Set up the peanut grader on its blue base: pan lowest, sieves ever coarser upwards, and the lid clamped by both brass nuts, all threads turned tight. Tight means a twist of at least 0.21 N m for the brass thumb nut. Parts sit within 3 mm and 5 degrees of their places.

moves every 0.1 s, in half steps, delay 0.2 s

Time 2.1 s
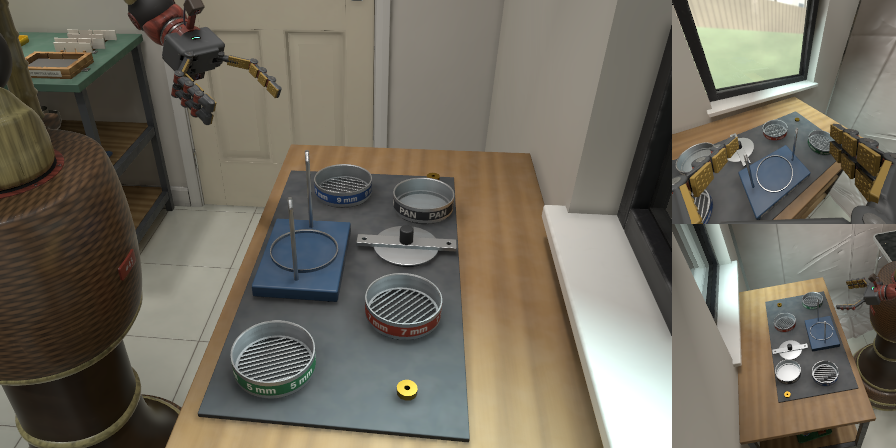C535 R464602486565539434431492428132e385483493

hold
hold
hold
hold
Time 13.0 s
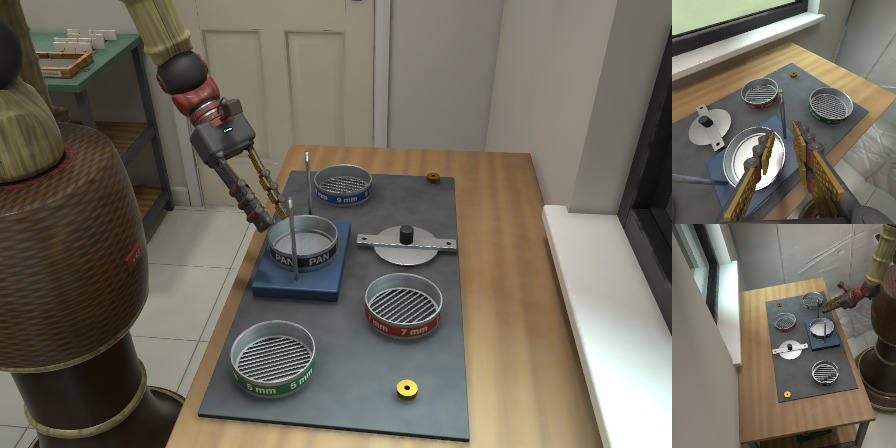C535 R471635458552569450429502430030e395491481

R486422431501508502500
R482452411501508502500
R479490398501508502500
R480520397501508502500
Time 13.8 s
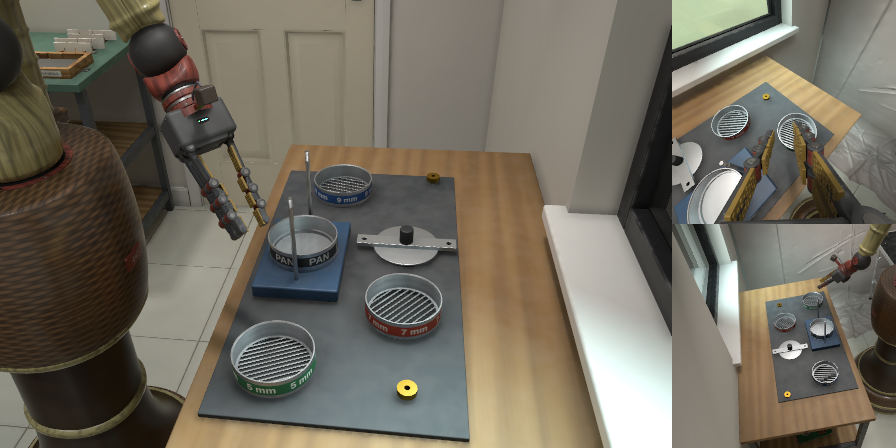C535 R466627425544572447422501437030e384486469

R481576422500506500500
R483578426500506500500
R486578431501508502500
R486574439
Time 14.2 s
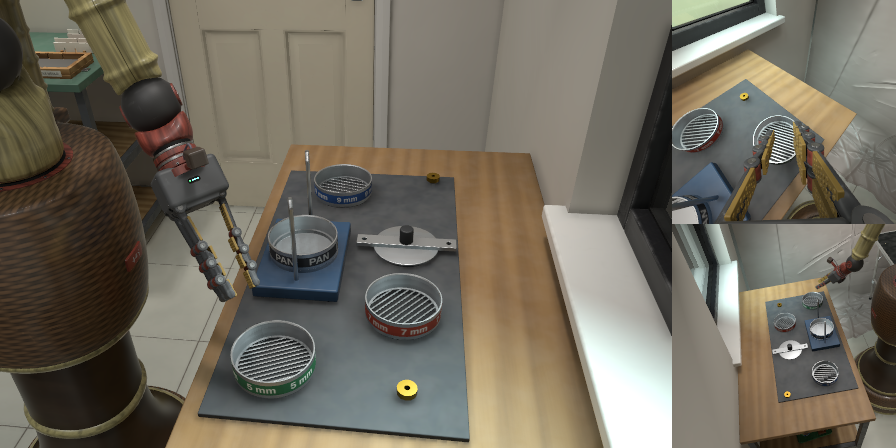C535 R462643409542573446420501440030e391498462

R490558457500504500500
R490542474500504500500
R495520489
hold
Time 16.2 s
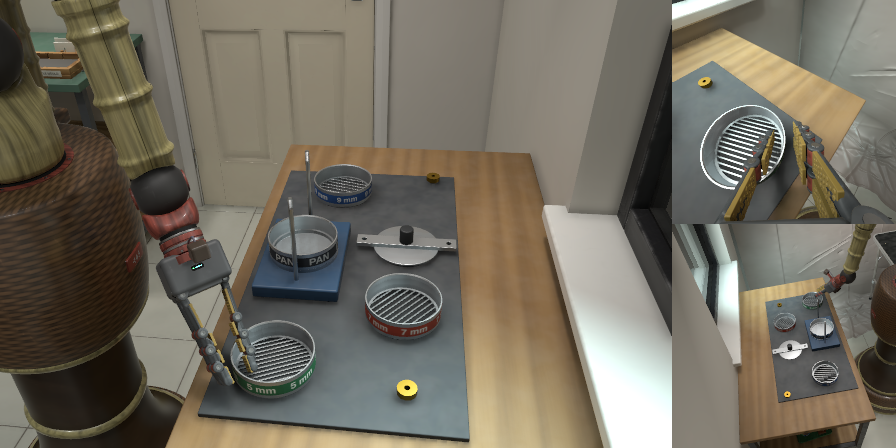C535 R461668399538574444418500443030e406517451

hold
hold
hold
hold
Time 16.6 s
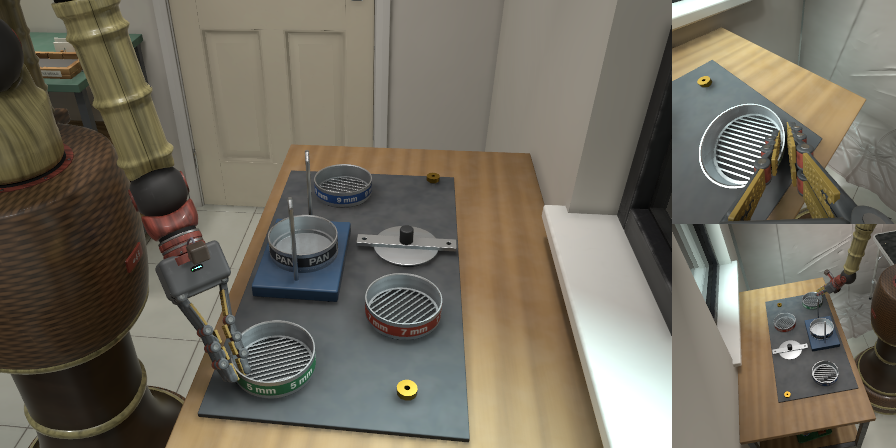C535 R461668399538574444418500443004e406516451

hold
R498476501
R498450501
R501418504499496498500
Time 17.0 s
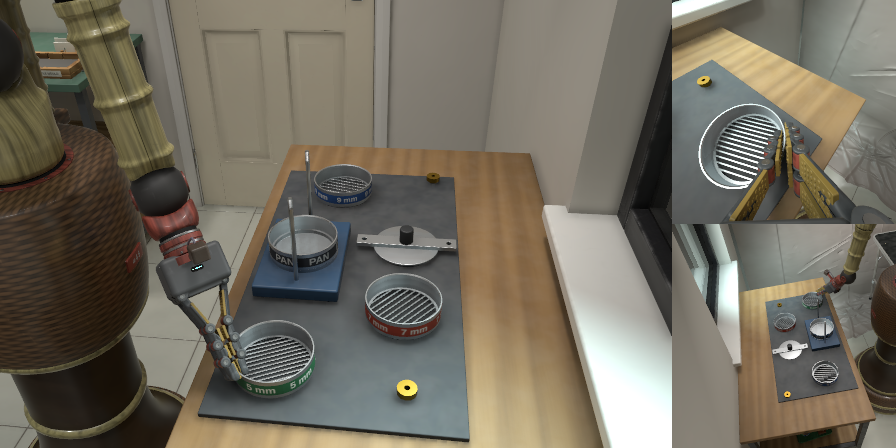C535 R460667399538574444417500444003e406516451

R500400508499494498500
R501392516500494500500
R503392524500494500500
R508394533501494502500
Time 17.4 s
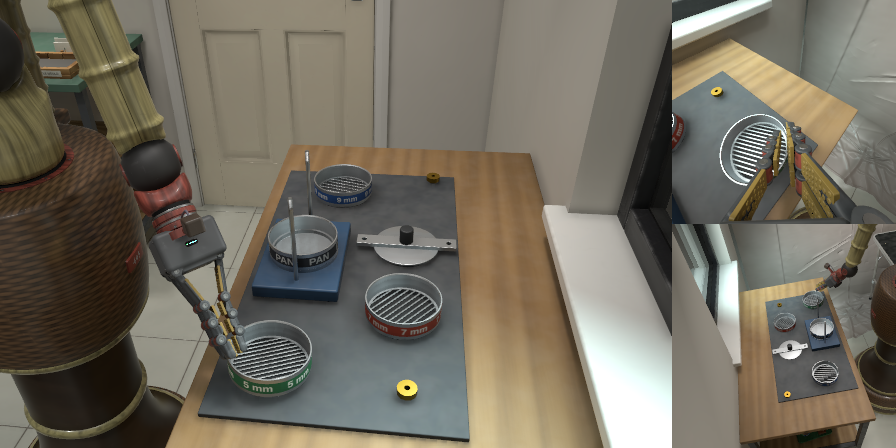C535 R461651400541573445419501441005e395501456

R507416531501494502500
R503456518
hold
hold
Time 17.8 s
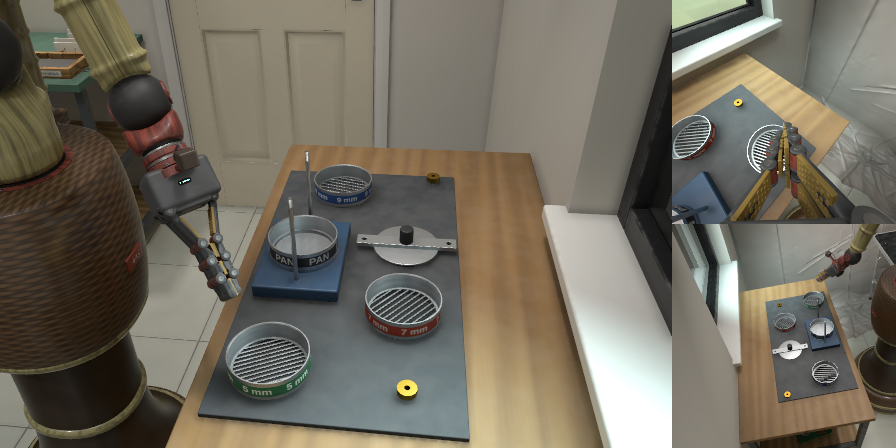C535 R462632406542574447422500438000e387489462

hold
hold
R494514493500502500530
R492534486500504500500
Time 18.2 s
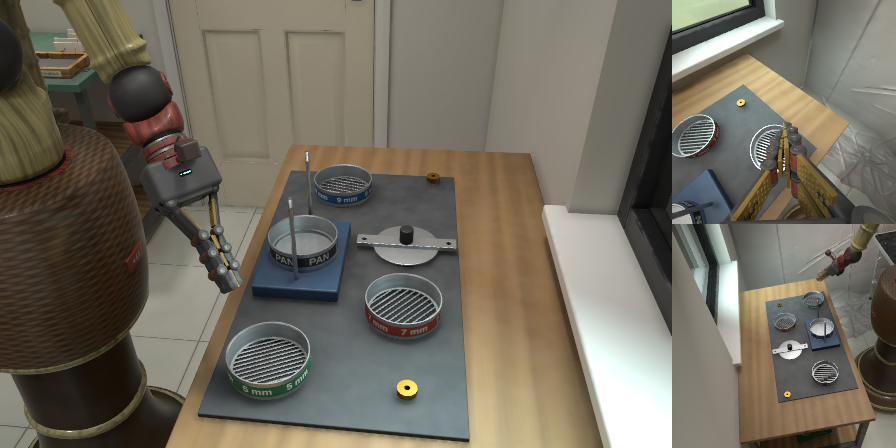C535 R462632406542574447422500438000e387489462

R489558476500506500500
R489570470499508498500
R485576471499508498500
R486570475499508498500
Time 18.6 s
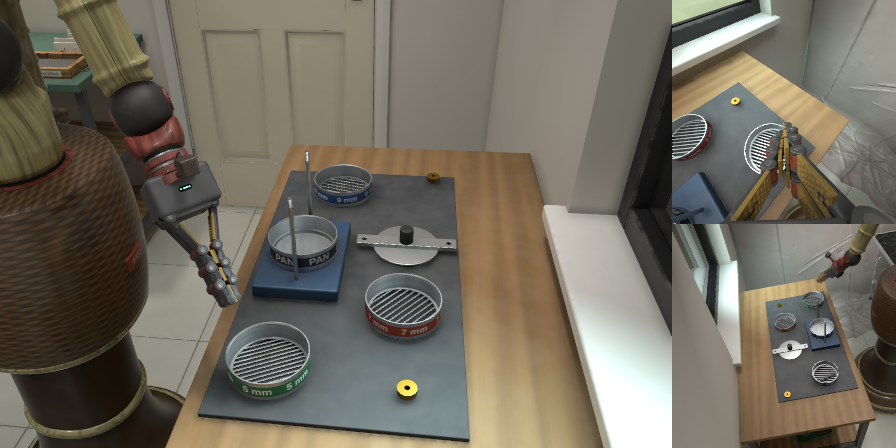C535 R461641402540574446420500440000e393497458

R489554484
R493538490500504500500
R494518495
R498504499
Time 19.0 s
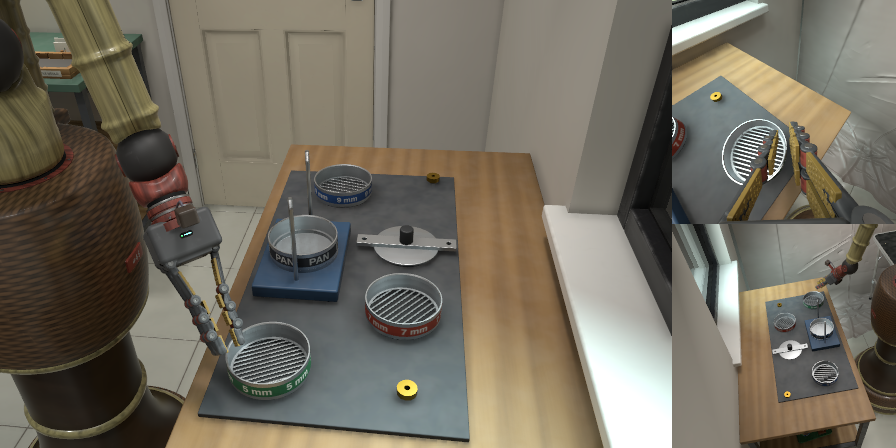C535 R459655398538574444417500444026e399507454

hold
hold
R499514502
R499532502
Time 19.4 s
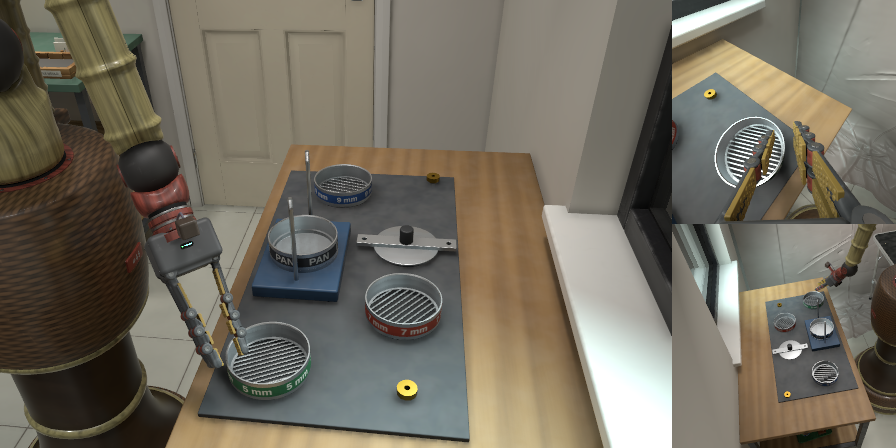C535 R459656397538574444417500445030e399507453

R497542503
R499540502499500498470
R499530502
R497520503
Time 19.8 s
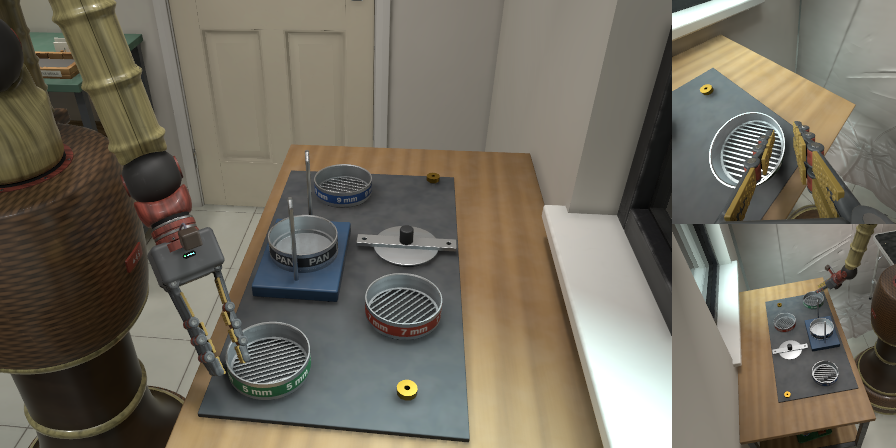C535 R459663398538574444417500445030e403514451

R496508501
R498500501
hold
hold
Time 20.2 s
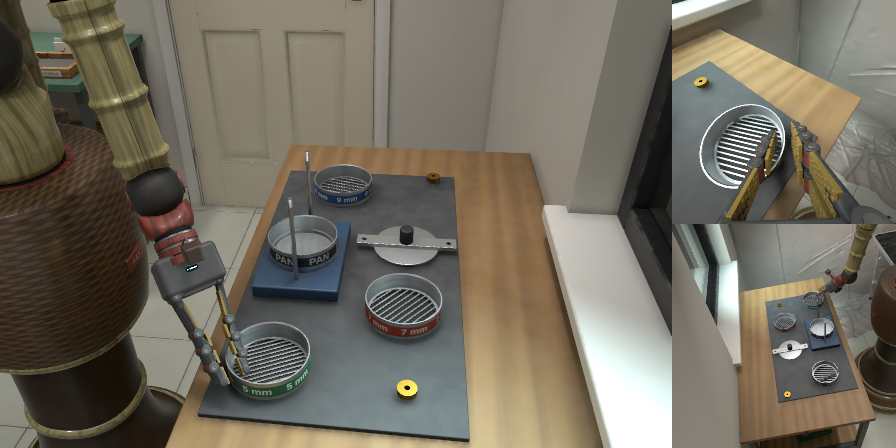C535 R459667398538573444417501445016e405517451

hold
R498476501
R498450501500498500500
R501418504500496500500
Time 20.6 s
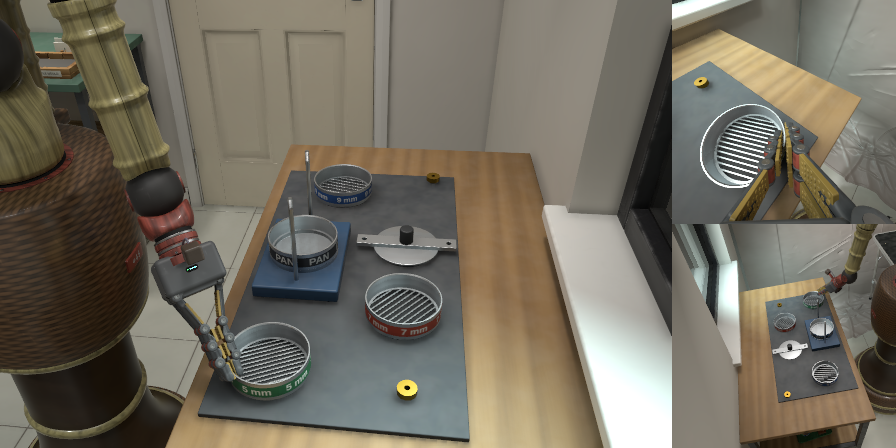C535 R459667398538573444417500445003e404516451

R499400511500494500500
R503388518499494498500
R505386526499494498500
R508390535500494500500
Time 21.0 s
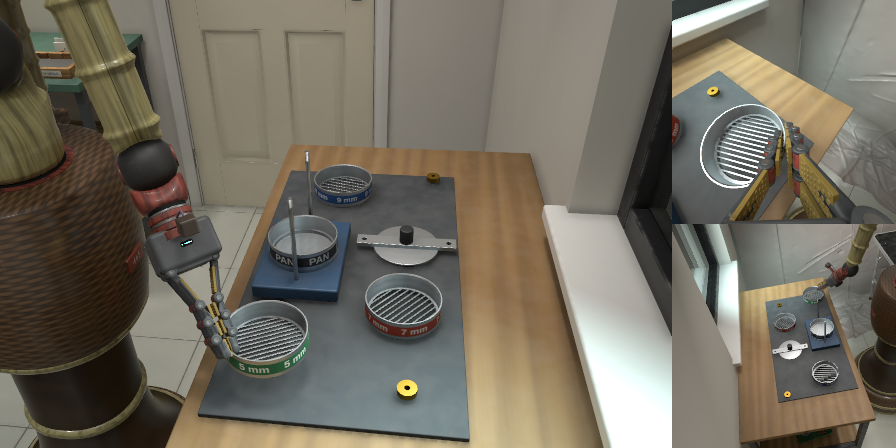C535 R459651399539574445419500442003e394501457

R511394545500492500500
R512400555500492500500
R515406566499492498500
R517418578499494498500
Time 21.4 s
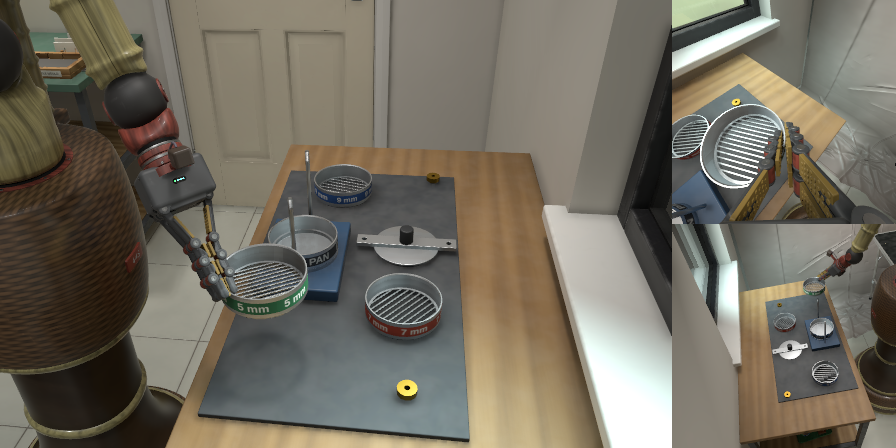C535 R461629407542573447422500438003e383485465

R519432588502492499500
R520448596502492499500
R522462604502492499500
R523480608499492498500
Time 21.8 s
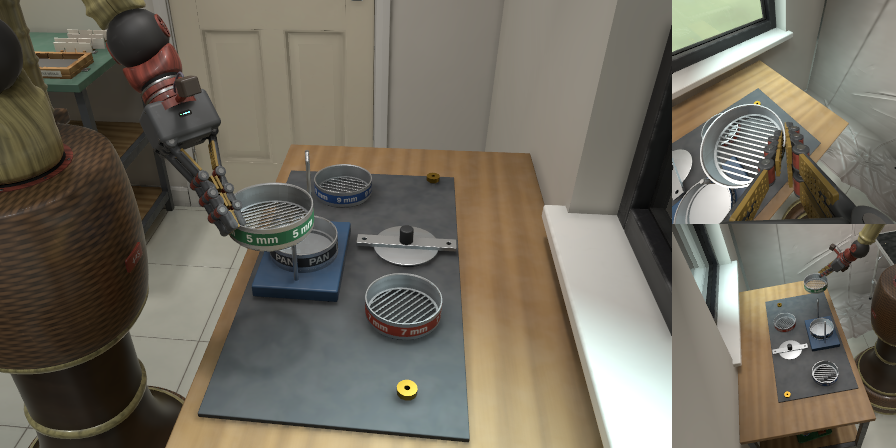C535 R464614424545573449425500434003e376475470

R523496608502492499500
R524510603502492499500
R521516594502492499500
R515518573
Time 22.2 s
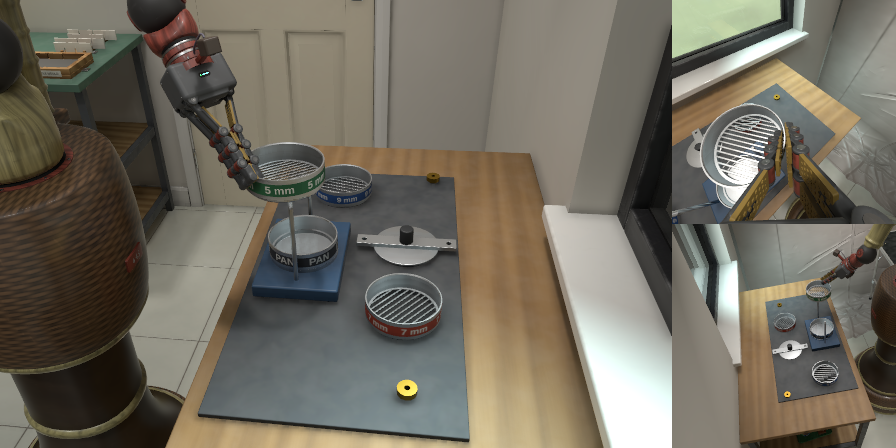C535 R469611446547573451428500431003e380473474

R508512548503496497500
R502506522
R498500507502498499500
hold
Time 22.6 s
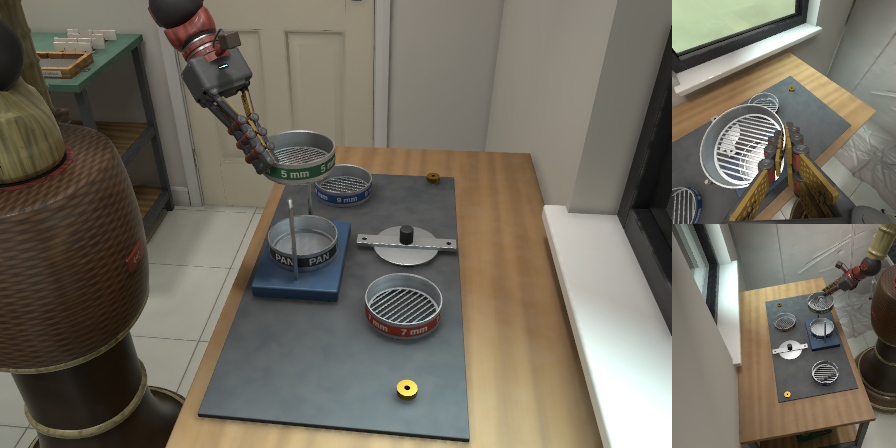C535 R472615459549573452430500428003e384475478

hold
R500516500
R498538501
R498564499
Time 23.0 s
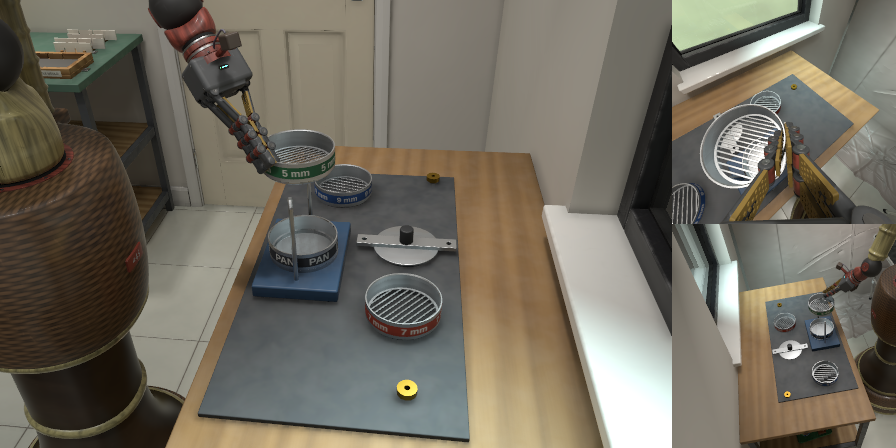C535 R472615460549573453431500428003e386476478

R498580499
R496592499
R496594501
R494584502
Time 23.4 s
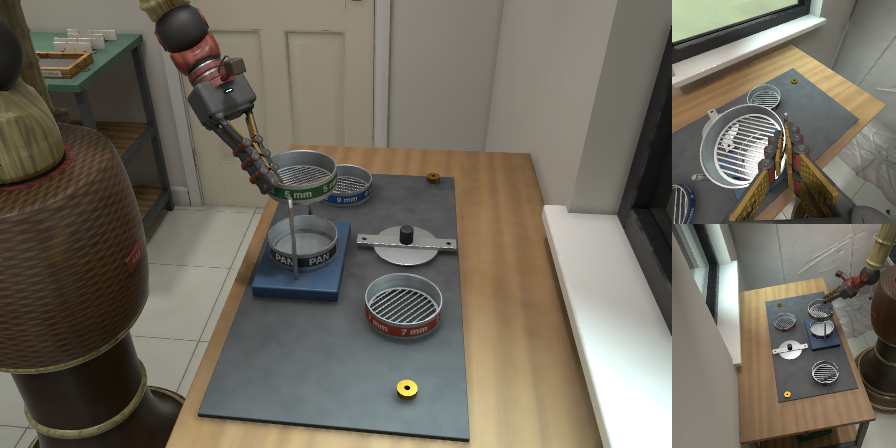C535 R472630460549573452430500428003e398486482

R494566502
R496544501
R496528501
R498520499
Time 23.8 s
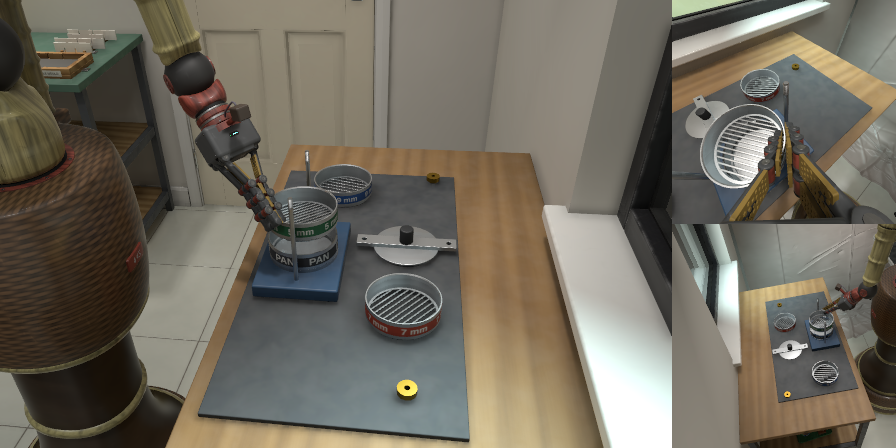C535 R472647460549573452430500428003e408497485

R498516499501500498524
R498510499
hold
hold
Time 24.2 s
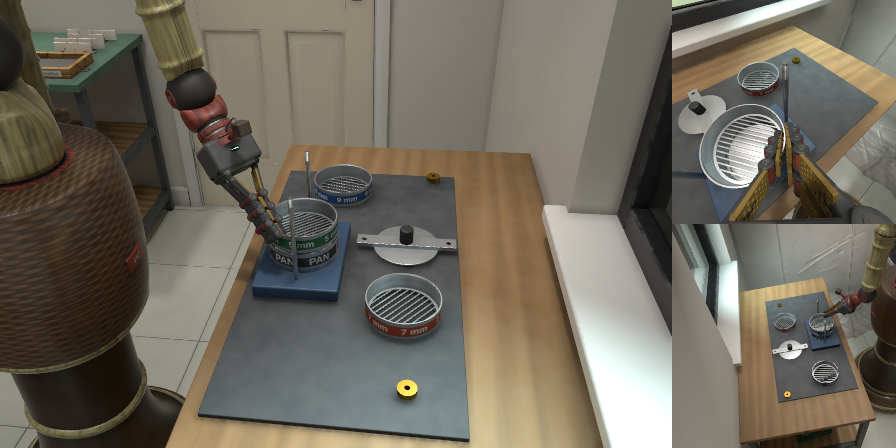C535 R472652460549573453430501428003e410500485

hold
hold
hold
hold
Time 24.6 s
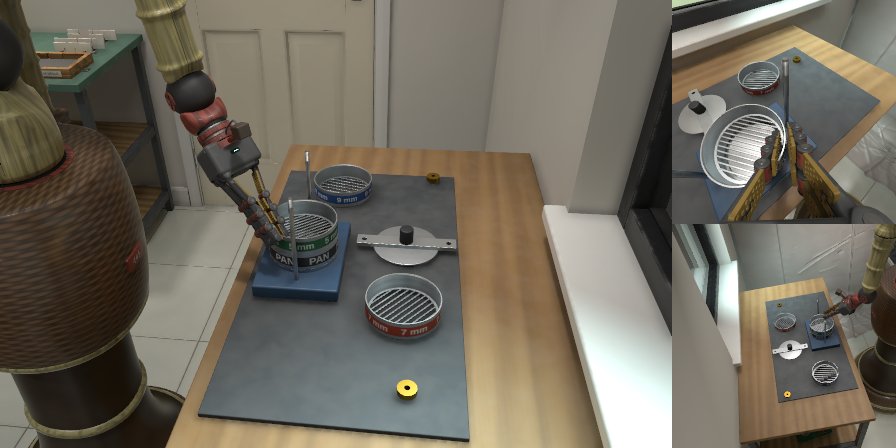C535 R472652460550573453431501428019e410500485

hold
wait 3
R497496497
hold
hold
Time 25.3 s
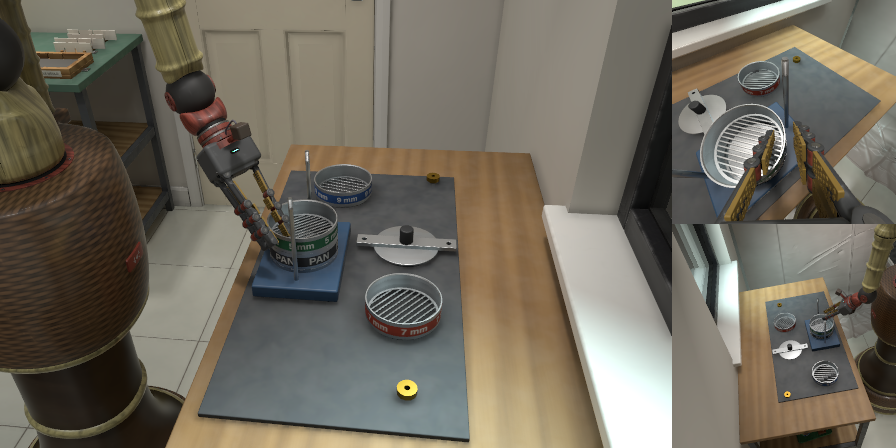C535 R472652460550573453431501428030e410500485

hold
R499474498
R499448498
R499418498502500501500
R498402494504500505500
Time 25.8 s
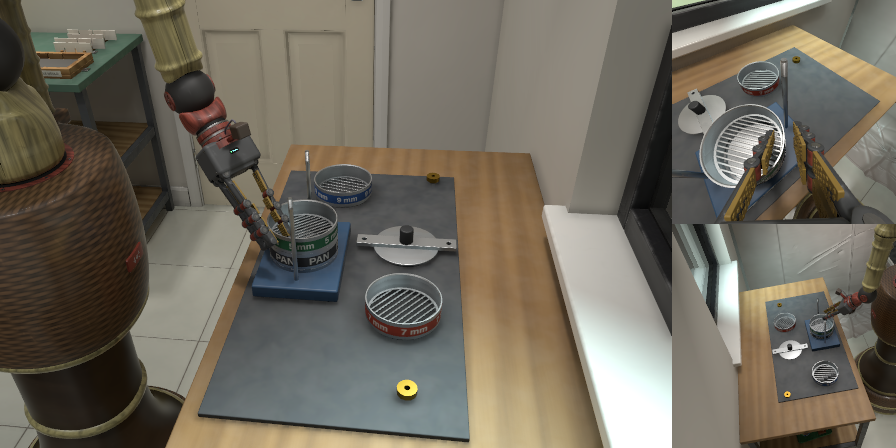C535 R472649460550573453431501428030e407496484

R511388486504500505500
R522390477506500505500
R541408463506500507500
R560430447506500507500
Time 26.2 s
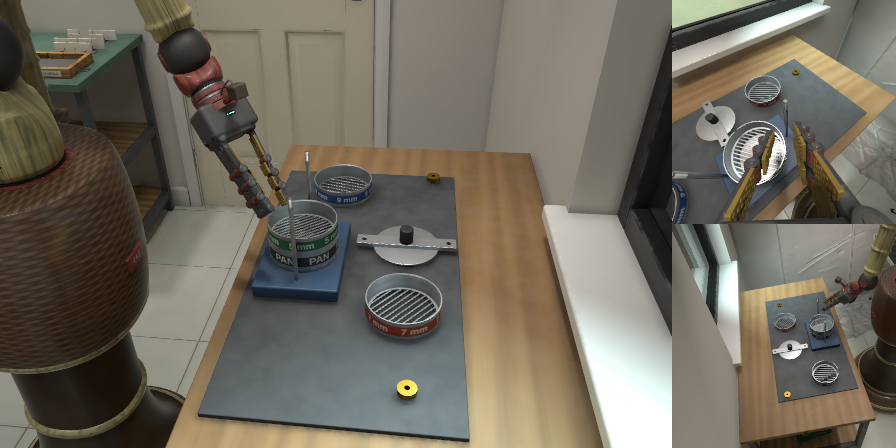C535 R473629459548575455431501428030e393481479

R575468434504498507500
R579504429504498505500
R575534428504500505500
R572550431504500505500
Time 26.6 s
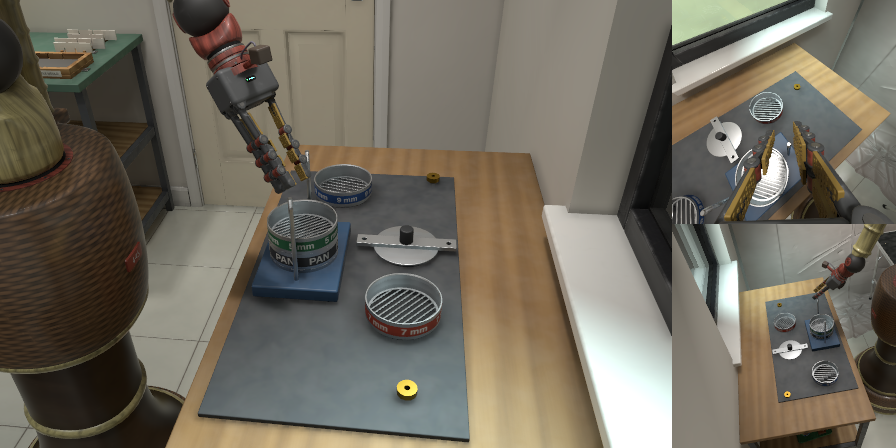C535 R486618448544580459432501427030e398477473

R565562437506500505500
R560572443505498503500
R556578448505498503500
R551584452504498505500
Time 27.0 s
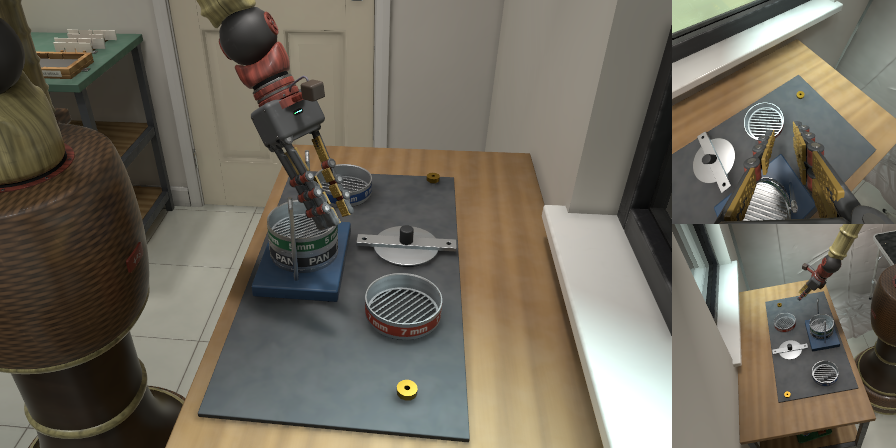C535 R501630435541583462432500427030e417486466

R546586457504500505500
R536584467505500503500
R521568479504498501500
R508548491502498501500
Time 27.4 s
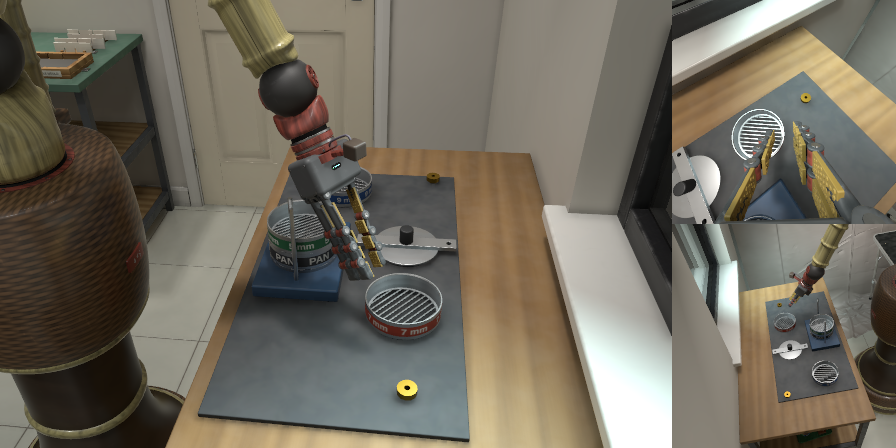C535 R512647425537586465432500426030e433500458

R499524498
hold
R496498501
hold
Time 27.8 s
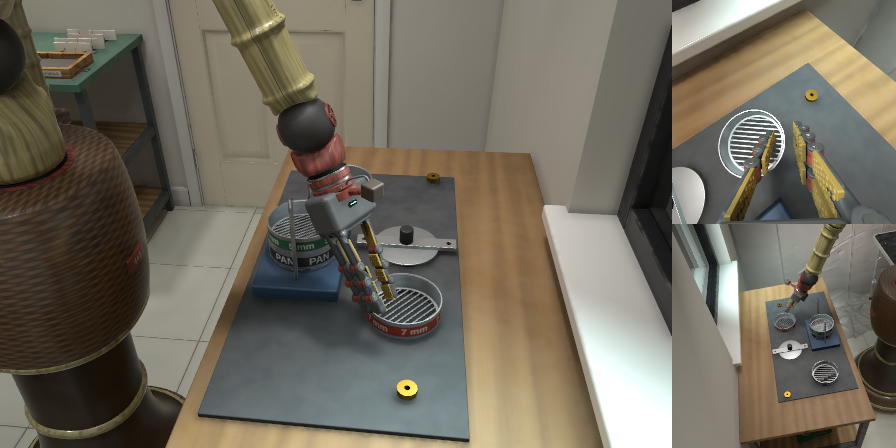C535 R514656423537587467433500426030e436505456

hold
hold
R498516499
R498534499
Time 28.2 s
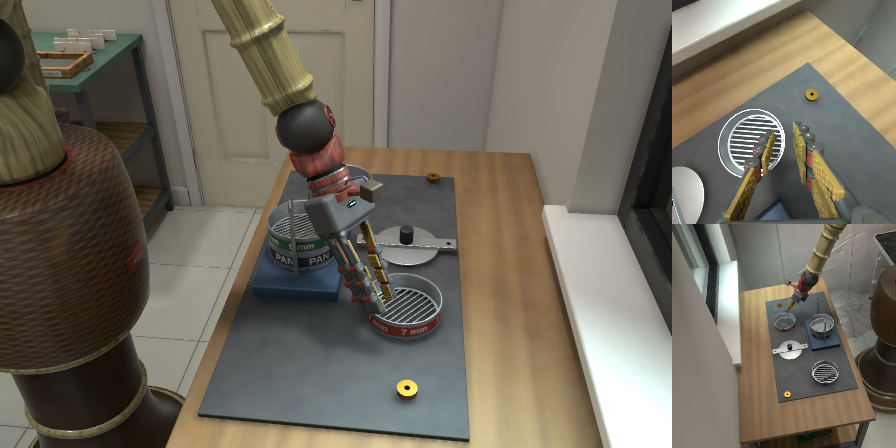C535 R514656423537587467433500426030e436505456

R496546499
R500540500499500498470
R498532501
R496520501
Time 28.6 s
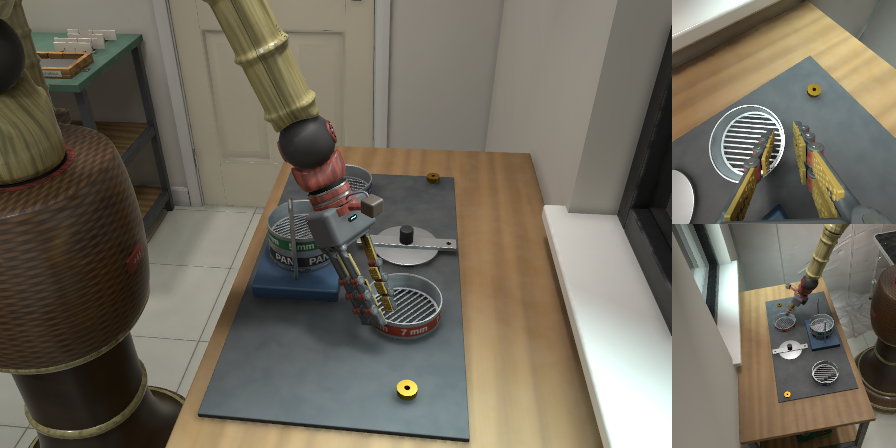C535 R514665423537587467433500426030e438512456

R496508499
hold
hold
R498498501
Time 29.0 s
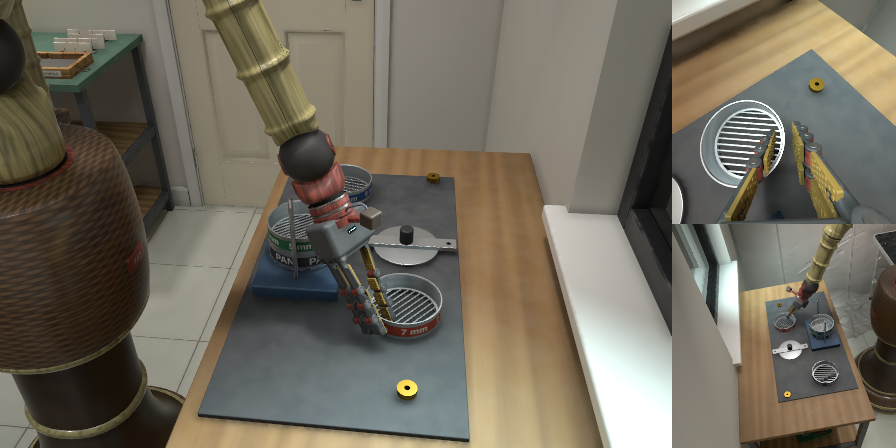C535 R514668423537587467433501426019e439515456

hold
hold
hold
hold
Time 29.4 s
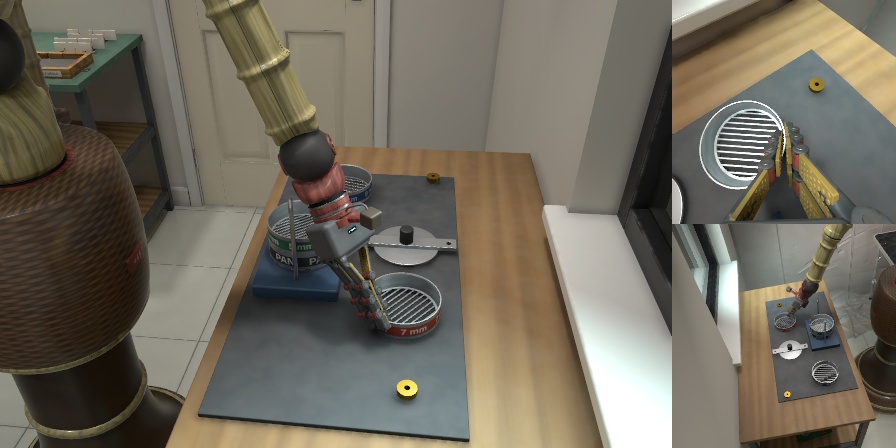C535 R514668423537587467433500426002e439515456

R498476501
R496452501
R491418505
R481402512500502500500
